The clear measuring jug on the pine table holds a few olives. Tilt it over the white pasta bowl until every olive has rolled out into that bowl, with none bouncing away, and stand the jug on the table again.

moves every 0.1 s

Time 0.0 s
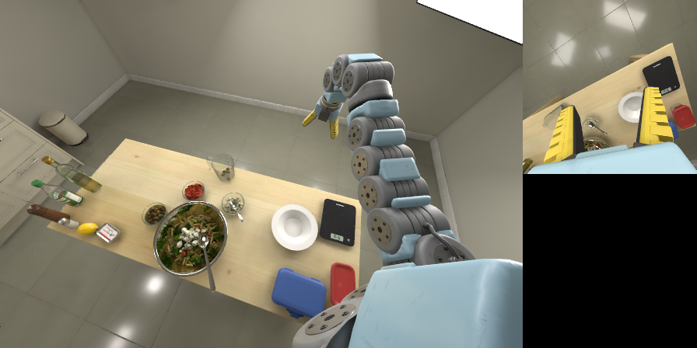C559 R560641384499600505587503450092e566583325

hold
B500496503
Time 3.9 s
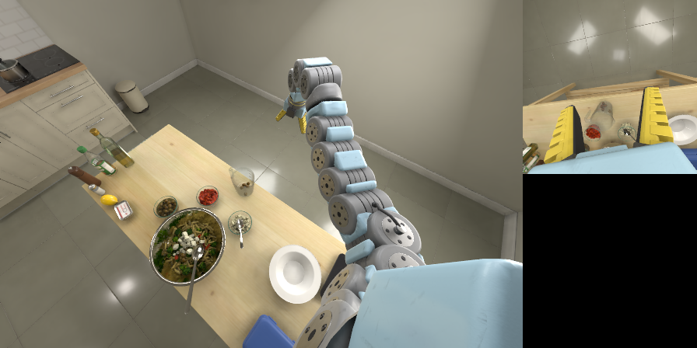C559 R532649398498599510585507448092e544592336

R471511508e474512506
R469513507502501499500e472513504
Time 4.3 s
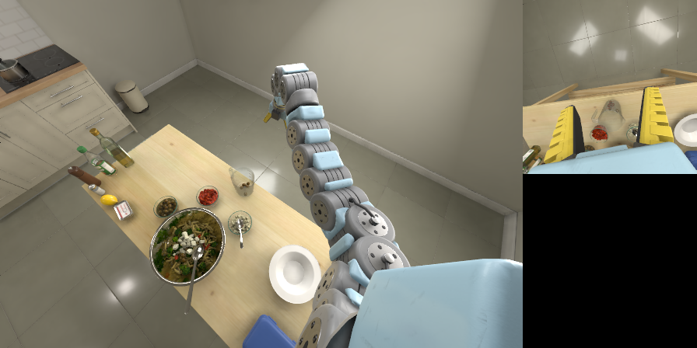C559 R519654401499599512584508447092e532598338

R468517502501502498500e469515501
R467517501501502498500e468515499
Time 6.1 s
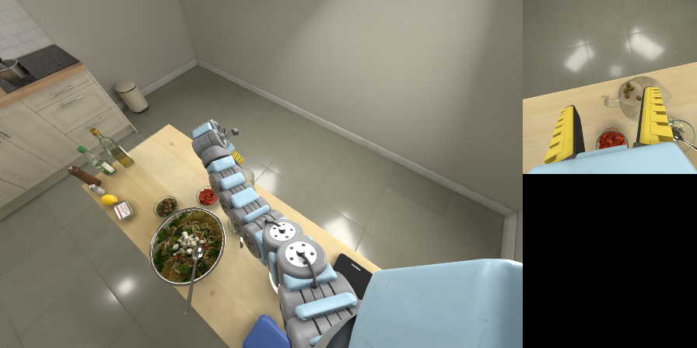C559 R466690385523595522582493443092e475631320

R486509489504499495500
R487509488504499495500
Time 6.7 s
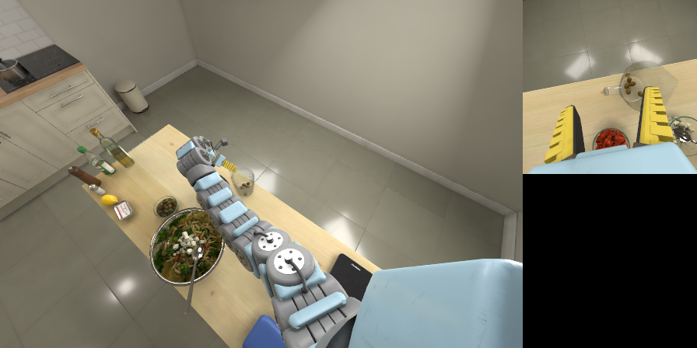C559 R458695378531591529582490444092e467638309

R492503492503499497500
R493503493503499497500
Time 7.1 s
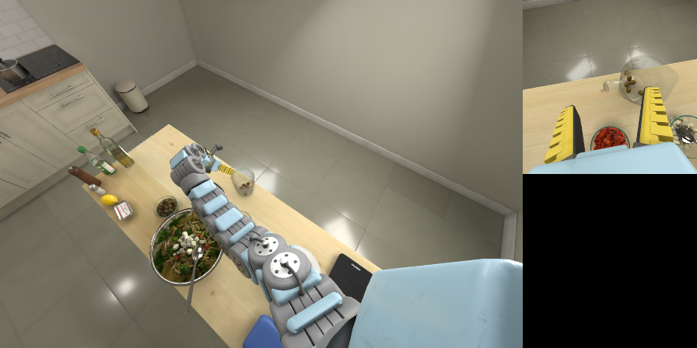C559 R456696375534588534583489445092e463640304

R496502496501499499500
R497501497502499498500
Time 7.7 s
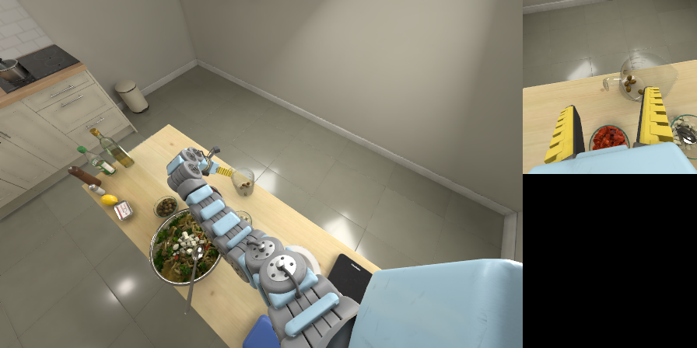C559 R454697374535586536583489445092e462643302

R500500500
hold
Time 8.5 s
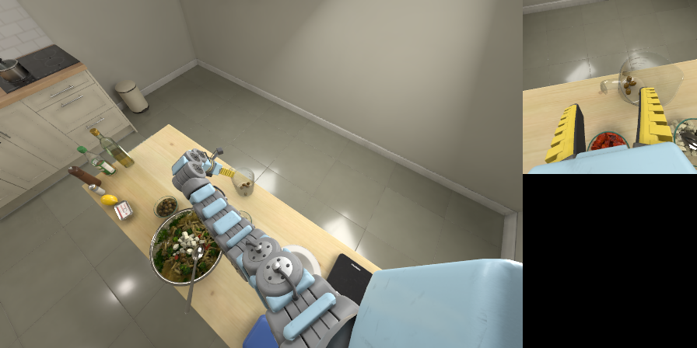C559 R457704376537586535582488444085e464645304

R513529512
R511528511
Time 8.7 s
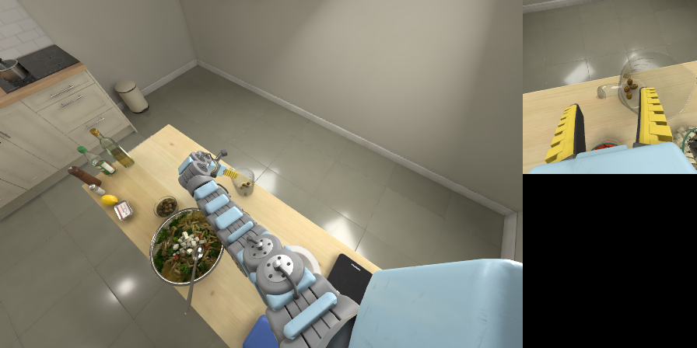C559 R460710378538586535581487443085e466645308

R510523510
R508517510501499501480
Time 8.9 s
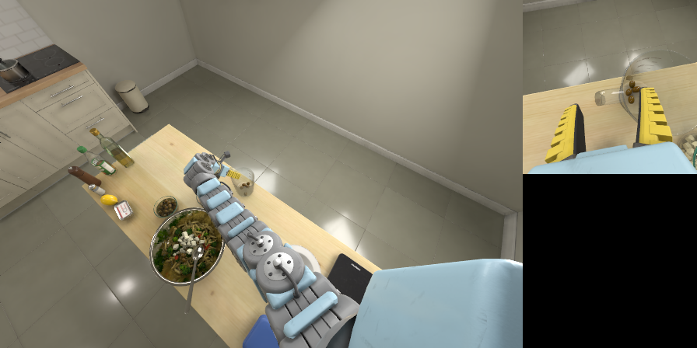C559 R463716381538586535581488443085e467645311

R506514506
R503511505
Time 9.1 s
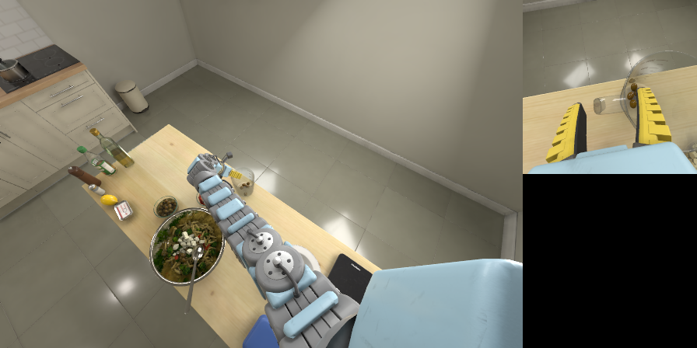C559 R464719382537586535581488443071e468645312

R502506502500500501500
hold
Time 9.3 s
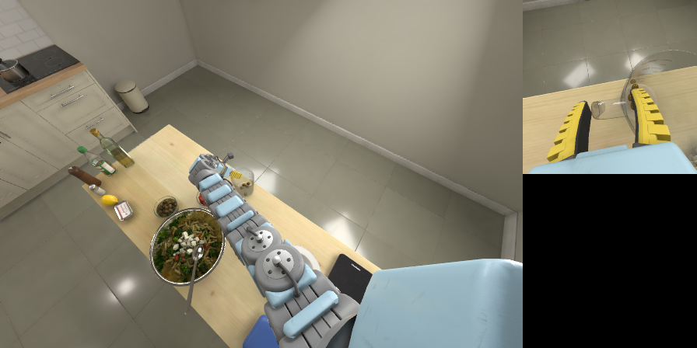C559 R465721382537586535581488443066e468644314

R499500501
R499499502501500500460
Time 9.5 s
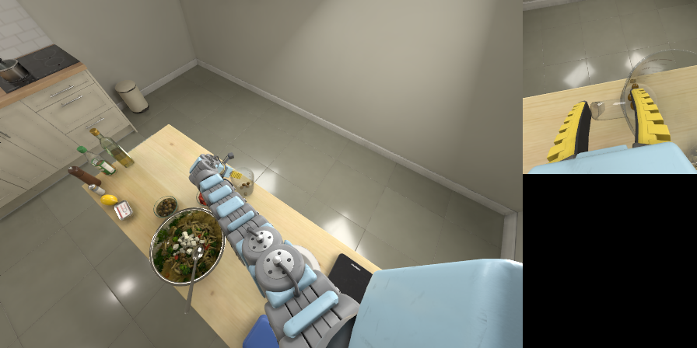C559 R465721382537586535582488443066e468645314

R499499501501500500460
R499500500500500500460
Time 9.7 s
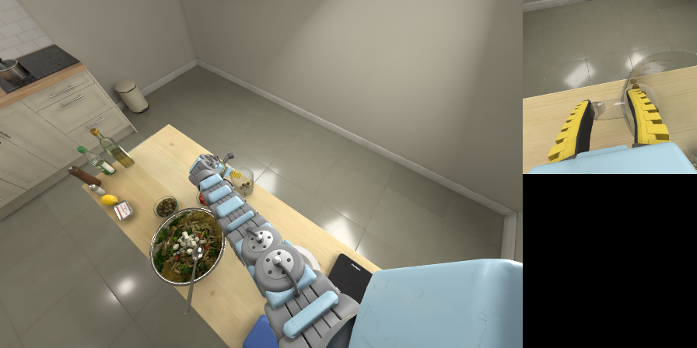C559 R465721383537586536582489443051e468645313

R500500500500500500460
R500500500500500500490
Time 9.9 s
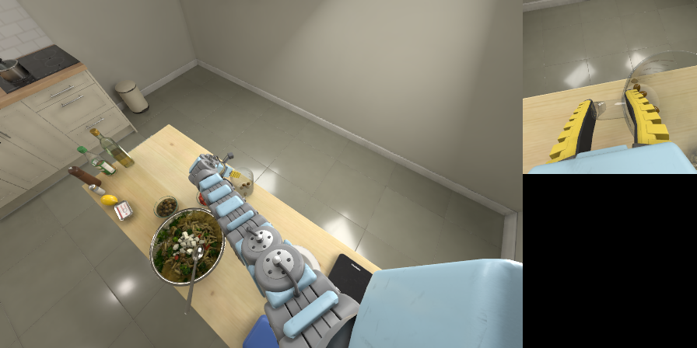C559 R465721383537586535582489443049e468645313

R500500500500500500490
R500500500500500500490
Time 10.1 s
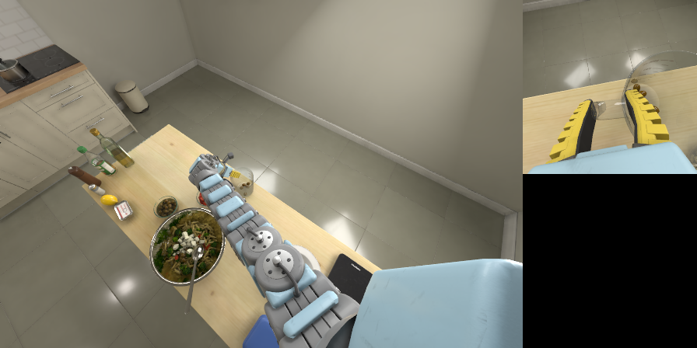C559 R465721383537586535582489443049e468645314

R500500500500500500490
hold
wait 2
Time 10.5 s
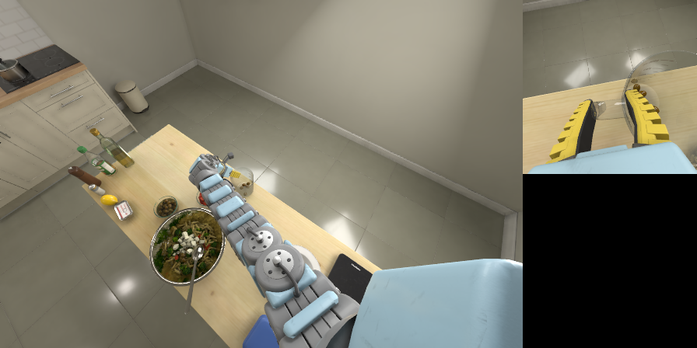C559 R465721383537586535582489443049e468645314

R500493500
R500485500
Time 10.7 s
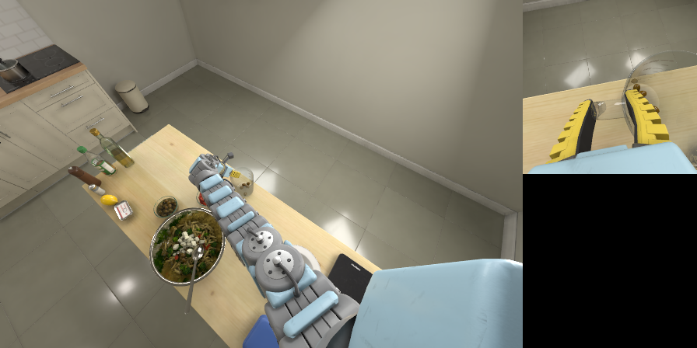C559 R465719383536586536582489443049e469645313

R501478500
R500474499
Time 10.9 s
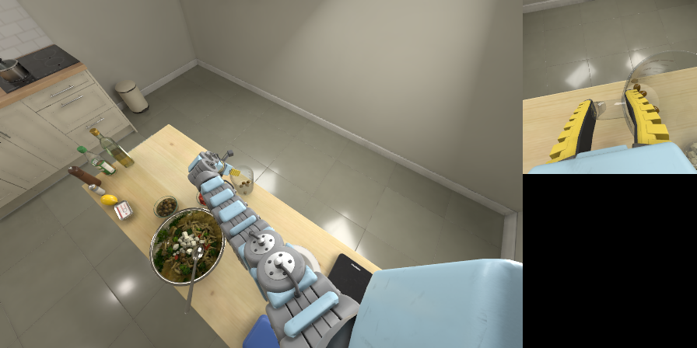C559 R465715383536586536582490443049e469646311

R500477499
R499483501
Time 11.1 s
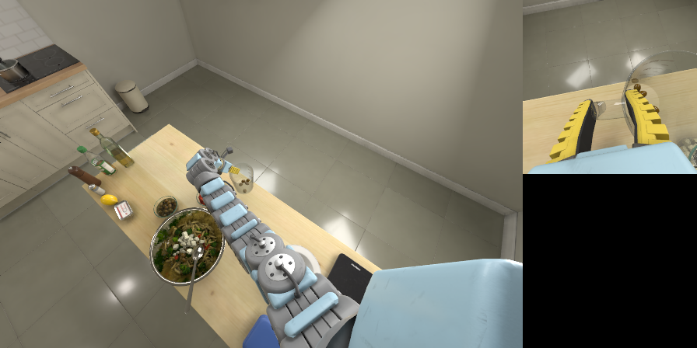C559 R465709382536586536582489443049e469646310

R500491501
hold
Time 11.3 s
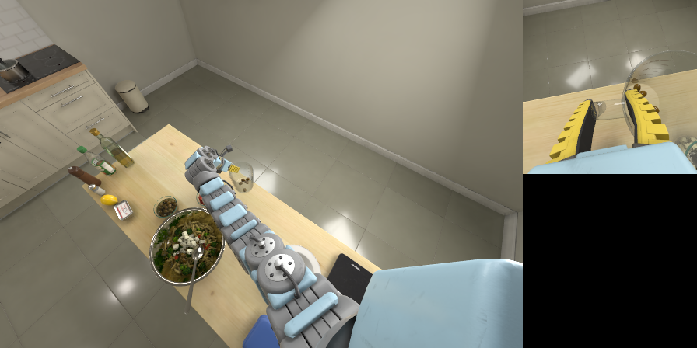C559 R465707383536586536582489443049e469645310

hold
hold
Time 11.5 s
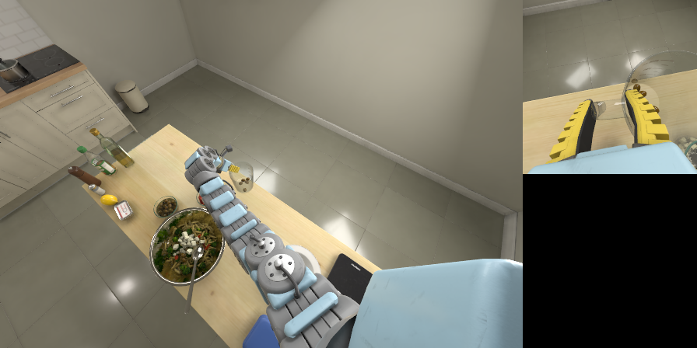C559 R465707383536586536582489443049e469645310

R507498497500504501500
R516496494501509502500
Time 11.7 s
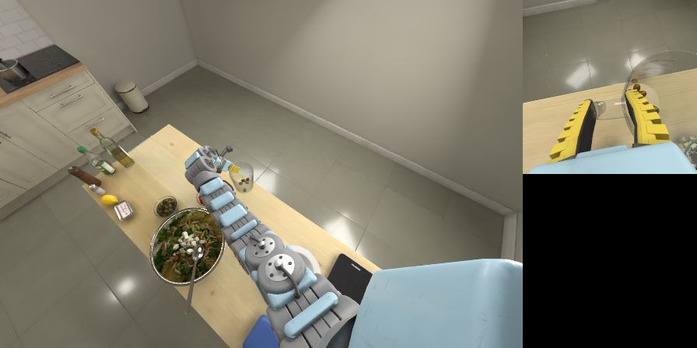C559 R466707382536586535580490441049e470645309

R525496491502512502500
R530497488502515502500
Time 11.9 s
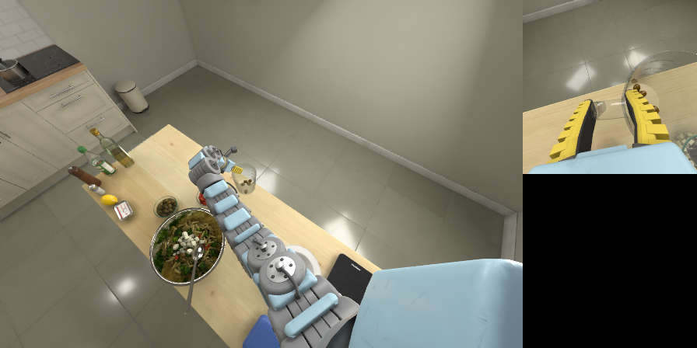C559 R471706380537587533575493434049e473648308

R535496486503517502500
R537494486504517502500
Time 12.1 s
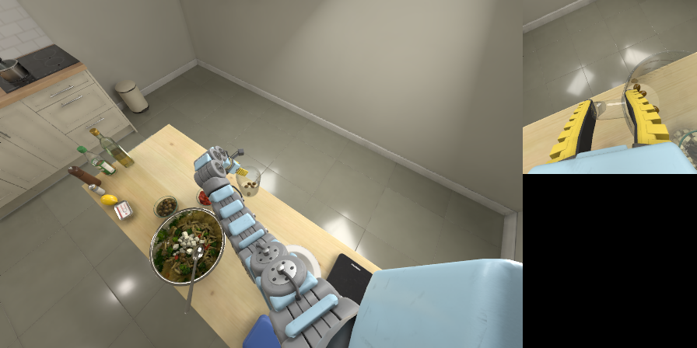C559 R479704377539587531566497425049e477651305

R539496483503517501500
R539494484503518501500
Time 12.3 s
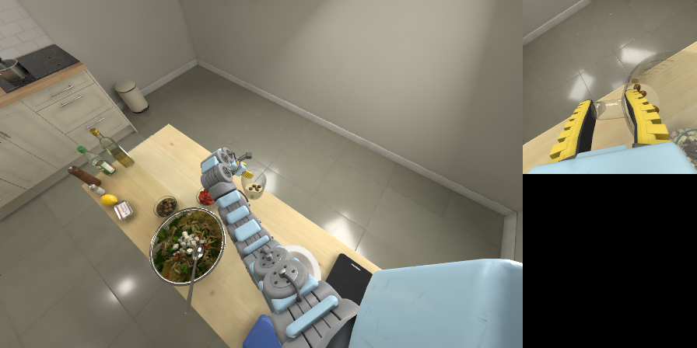C559 R487703374541587528556500417049e481654303

R540494481503518501500
R541495480504517501500e514509486
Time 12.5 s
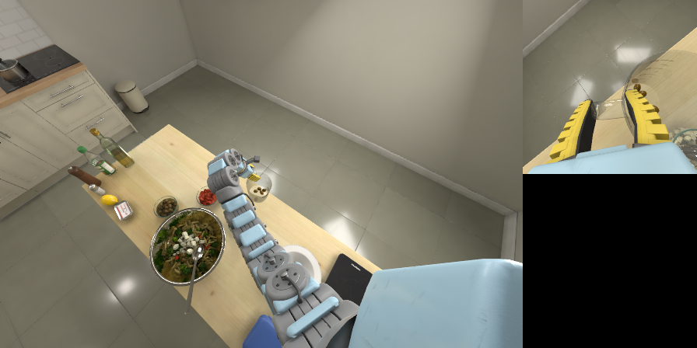C559 R496702369543587525544504410049e486656300

R542495478504518500500e507507482
R541495475504518500500e503506481
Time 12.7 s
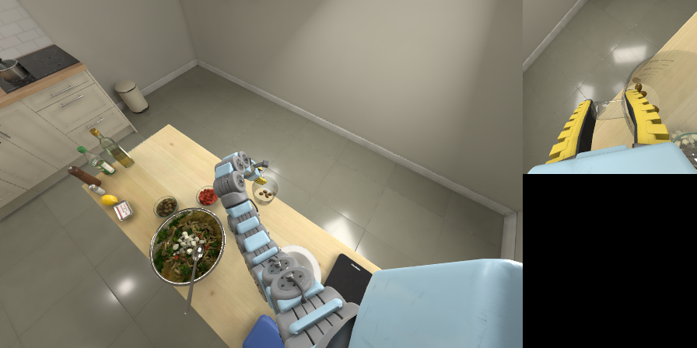C559 R505701364545587522532507405049e488658296

R541493475505517500500e501504479
R543494472506517499500e499502477
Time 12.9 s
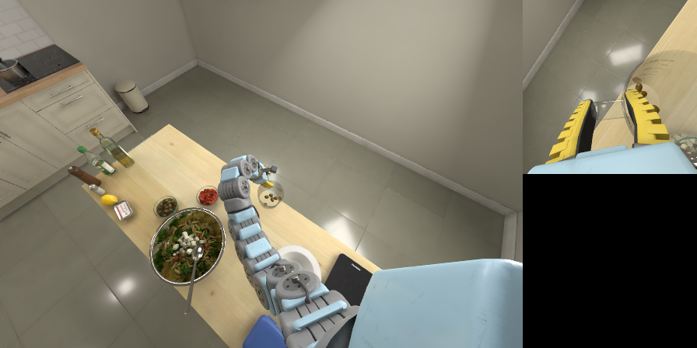C559 R514699359547586520519512403049e489659291

R542494471507517498500e497500475
R540495469507516498500e495498475
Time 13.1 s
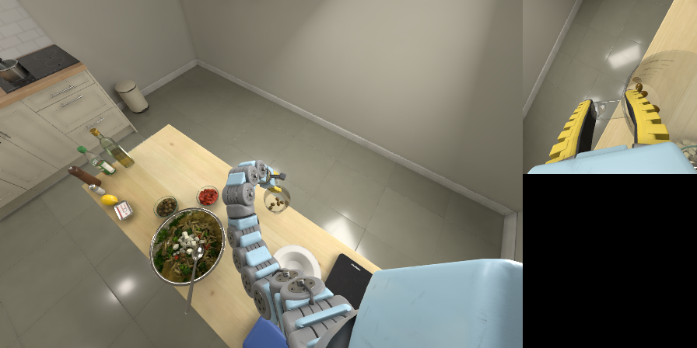C559 R524698352550585518506518402049e488659285

R540494467508515498500e493496473
R539494466509515497500e496498473
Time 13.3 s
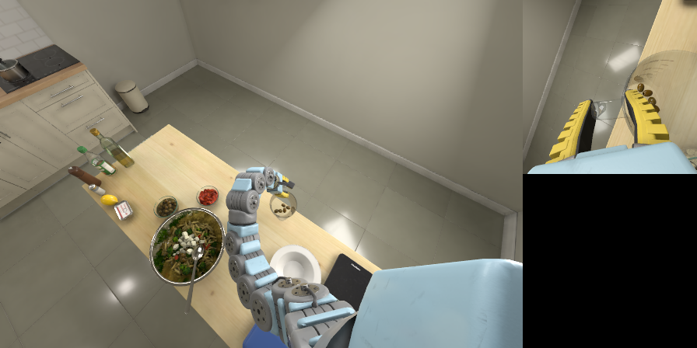C559 R533697345552583518495524403049e487658279

R538494464510515496500e502504471
R536494463510514496500e506509469
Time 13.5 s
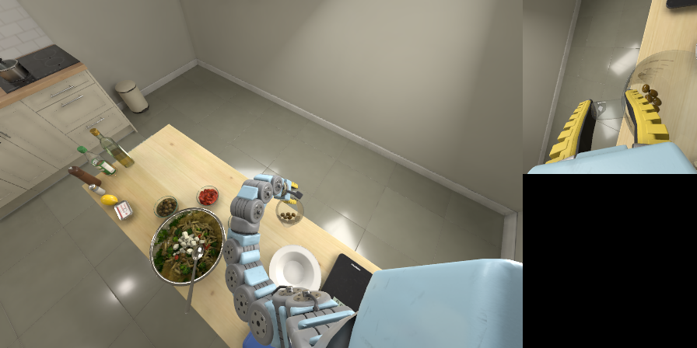C559 R541696337556581518485532406049e488659273

R534494461511513495500e508511464
R531494462512512493500e508512461
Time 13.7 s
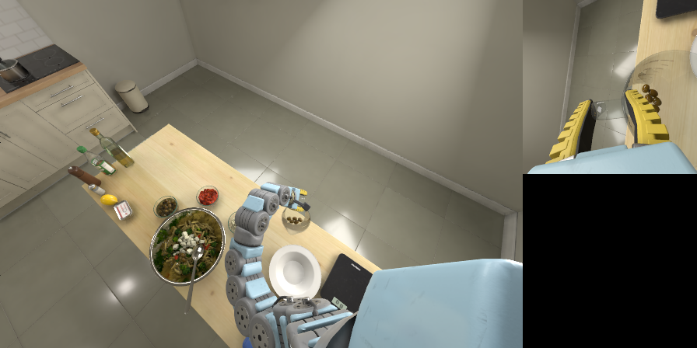C559 R549695328560578520477541412049e490661265

R528496461512511492500e507512457
R527495460512510492500e508511455
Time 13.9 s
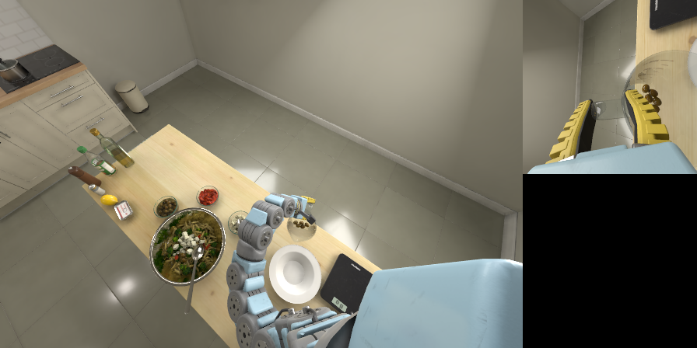C559 R556694319566572522472550418049e491663255

R525496460512510492500e510509455
R523497461511510492500e511509456
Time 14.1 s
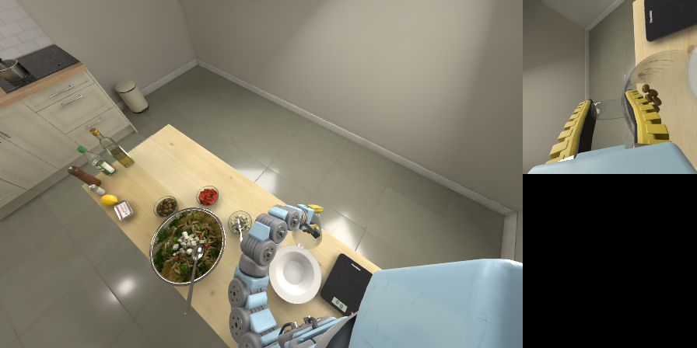C559 R562693310571566523469559426049e493665245

R518497468509508493500e510507463
R513498476506506495500
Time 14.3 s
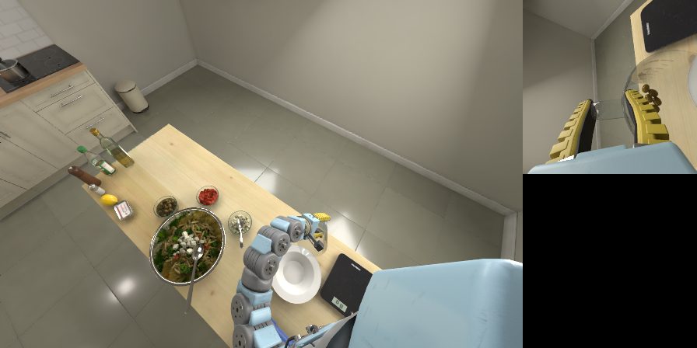C559 R566692302576561523467566433049e496667236

R506498488503503497500
hold
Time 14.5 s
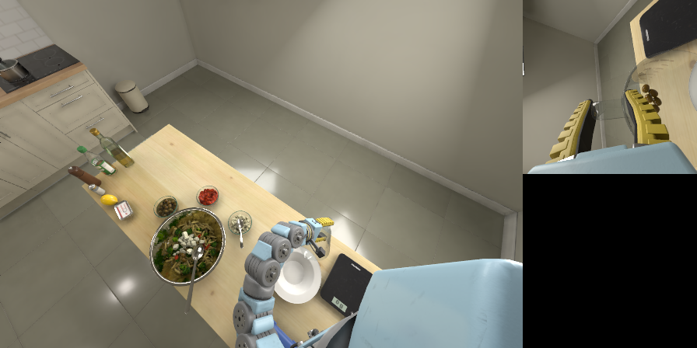C559 R568692299578558523467569436049e497667232

hold
hold
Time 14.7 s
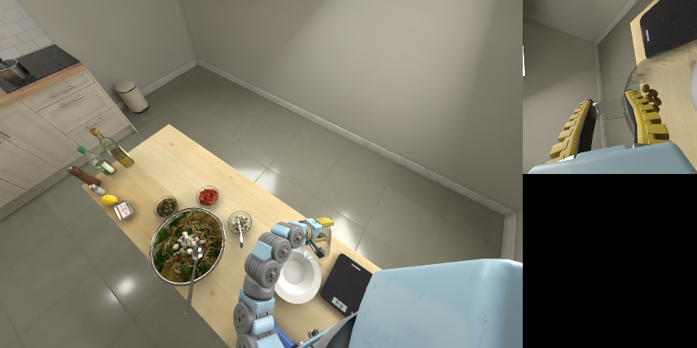C559 R568692299578558522467569436049e497667233

R497500497504500498500
R494500493507500495500
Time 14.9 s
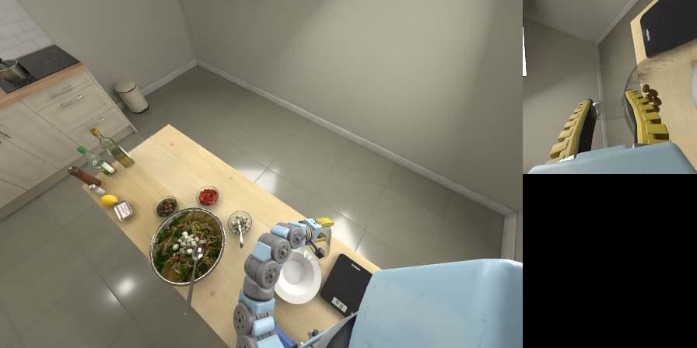C559 R568692299579557524468571438049e498668230

R492501488510500492500
R490501486512500490500
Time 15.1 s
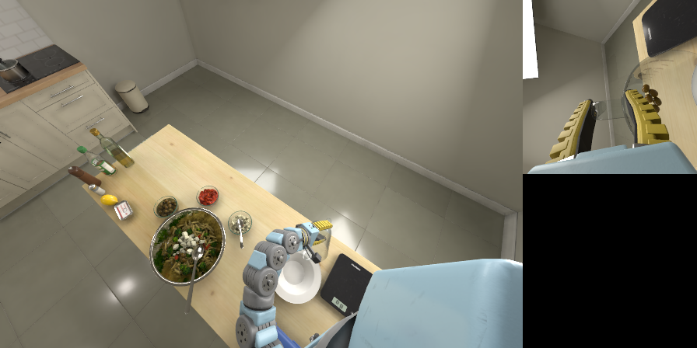C559 R566692297582550528472578443049e500670223

R489502483513500490500
R487502484514501490500
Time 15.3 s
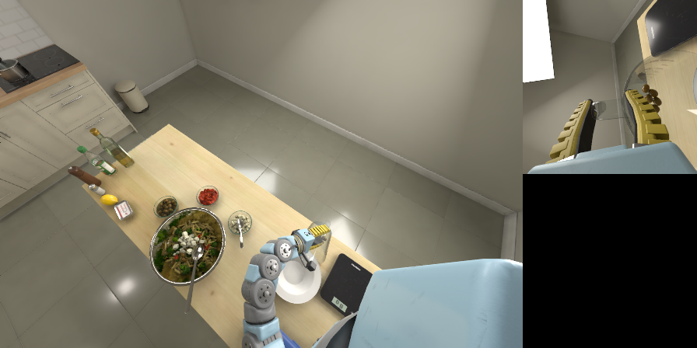C559 R563693293586539533480585452049e505672214

R487503483514501490500e518512475
R487503482514501490500e516512479
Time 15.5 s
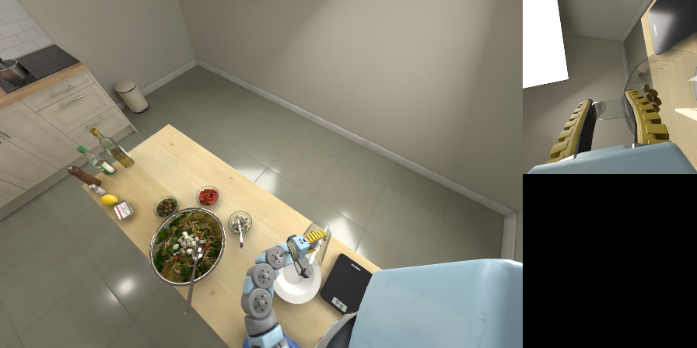C559 R560693289589528537487591462049e510675208

R488503481514501490500e514512484
R488503483513501490500e506510488
